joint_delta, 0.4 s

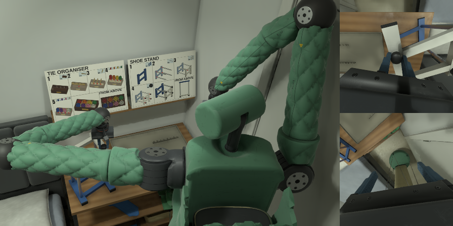R joints 166 -1 -146 138 -15 30 -134, 444 -15 580, 0 0 -100, 0 -100 0, 110. L joints 68 84 -88 121 77 -75 -134, 560 507 301, 0 0 -100, -12 99 0, 29. Torso joints 929. Base. Camera -689 285 1579, 77 -7 -64, -3 -100 7

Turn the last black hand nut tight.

R501500500501500499500500 L500501500501501500500511
